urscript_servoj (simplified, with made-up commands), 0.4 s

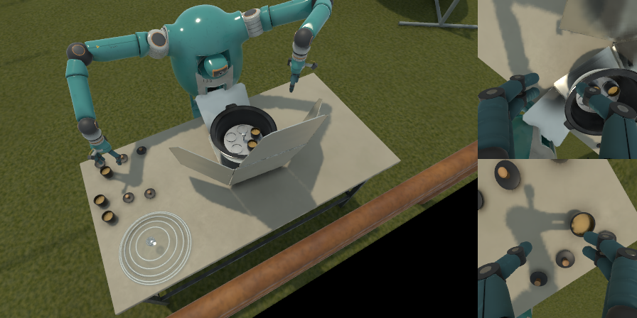R joints 69 103 -88 88 -75 52 -64, 388 -605 116, 11 -4 -99, -47 -88 -1, 72, tips 0 -45 145, 12 44 147, -12 44 147. L joints 113 93 -85 118 -69 91 13, 386 312 333, 0 0 -100, 82 -58 0, 51, tips 0 35 146, 12 -33 147, -12 -34 147. Torso joints 468. Base. Camera 1190 -216 1185, -50 16 -85, 31 95 0
right: servoj([1.1975, 1.7959, -1.5375, 1.5422, -1.3051, 0.9041, -1.1176])
right: rq_move(109)
right: set_thumb([0.000, -0.045, 0.145])
right: set_index([0.012, 0.044, 0.147])
right: set_middle([-0.012, 0.044, 0.147])
left: servoj([1.9689, 1.6233, -1.4844, 2.0515, -1.1975, 1.5808, 0.2191])
left: rq_move(151)
left: set_thumb([0.000, 0.035, 0.146])
left: set_index([0.012, -0.033, 0.147])
left: set_middle([-0.012, -0.034, 0.147])
set_torso([0.468])
set_base([0.000, 0.000, 0.0000])

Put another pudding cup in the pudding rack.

right: servoj([1.2005, 1.7351, -1.6378, 1.3452, -1.1821, 0.8579, -1.1607])
right: rq_move(108)
right: set_index([0.012, 0.045, 0.147])
right: set_middle([-0.012, 0.045, 0.147])
left: servoj([1.9624, 1.6182, -1.4895, 2.0484, -1.2000, 1.5764, 0.2175])
left: set_index([0.012, -0.034, 0.147])
set_torso([0.469])
